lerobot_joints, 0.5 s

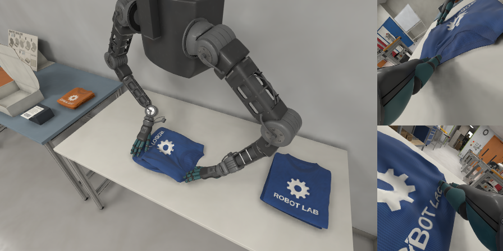R joints 8 40 -99 93 -51 -53 110, 162 -118 787, 9 5 -100, 93 34 10, 30, tips 55 104 74, 27 143 97, 4 153 102, -17 144 98. L joints -13 58 -79 85 -113 -30 141, 71 275 775, 8 -8 -99, -66 74 -12, 30, tips 56 -104 74, 27 -143 97, 5 -155 99, -18 -145 98. Torso joints 604. Base. Camera 545 655 1745, -50 -53 -69, -72 69 0
{"right_j1.pos": 8.5, "right_j2.pos": 40.1, "right_j3.pos": -99.4, "right_j4.pos": 92.7, "right_j5.pos": -51.5, "right_j6.pos": -53.3, "right_j7.pos": 110.1, "right_grip.pos": 31, "right_thumb_x.pos": 55.5, "right_thumb_y.pos": 103.6, "right_thumb_z.pos": 74.4, "right_index_x.pos": 27.0, "right_index_y.pos": 143.3, "right_index_z.pos": 96.9, "right_middle_x.pos": 4.4, "right_middle_y.pos": 153.2, "right_middle_z.pos": 101.9, "right_ring_x.pos": -17.1, "right_ring_y.pos": 144.4, "right_ring_z.pos": 97.9, "left_j1.pos": -13.0, "left_j2.pos": 58.3, "left_j3.pos": -78.7, "left_j4.pos": 85.5, "left_j5.pos": -112.8, "left_j6.pos": -29.5, "left_j7.pos": 141.0, "left_grip.pos": 32, "left_thumb_x.pos": 55.6, "left_thumb_y.pos": -104.0, "left_thumb_z.pos": 74.4, "left_index_x.pos": 27.1, "left_index_y.pos": -143.4, "left_index_z.pos": 96.9, "left_middle_x.pos": 4.6, "left_middle_y.pos": -155.5, "left_middle_z.pos": 99.4, "left_ring_x.pos": -18.0, "left_ring_y.pos": -144.5, "left_ring_z.pos": 97.5, "t1.pos": 603.8, "forward.pos": 0.0, "left.pos": 0.0, "turn_left.pos": 0.0}

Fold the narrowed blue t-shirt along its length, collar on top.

{"right_j1.pos": 8.5, "right_j2.pos": 40.0, "right_j3.pos": -99.4, "right_j4.pos": 92.7, "right_j5.pos": -50.6, "right_j6.pos": -53.1, "right_j7.pos": 109.6, "right_grip.pos": 29, "right_thumb_x.pos": 56.0, "right_thumb_y.pos": 103.4, "right_thumb_z.pos": 74.4, "right_index_x.pos": 26.0, "right_index_y.pos": 143.3, "right_index_z.pos": 96.9, "right_middle_x.pos": 4.5, "right_middle_y.pos": 151.5, "right_middle_z.pos": 104.4, "right_ring_x.pos": -17.0, "right_ring_y.pos": 144.3, "right_ring_z.pos": 98.0, "left_j1.pos": -13.2, "left_j2.pos": 58.9, "left_j3.pos": -78.8, "left_j4.pos": 84.9, "left_j5.pos": -112.1, "left_j6.pos": -28.8, "left_j7.pos": 141.2, "left_grip.pos": 15, "left_thumb_x.pos": 55.5, "left_thumb_y.pos": -104.0, "left_thumb_z.pos": 74.5, "left_index_x.pos": 27.0, "left_index_y.pos": -141.8, "left_index_z.pos": 98.7, "left_middle_x.pos": 3.7, "left_middle_y.pos": -141.3, "left_middle_z.pos": 113.6, "left_ring_x.pos": -18.1, "left_ring_y.pos": -144.6, "left_ring_z.pos": 97.5, "t1.pos": 603.4, "forward.pos": 0.0, "left.pos": 0.0, "turn_left.pos": 0.0}
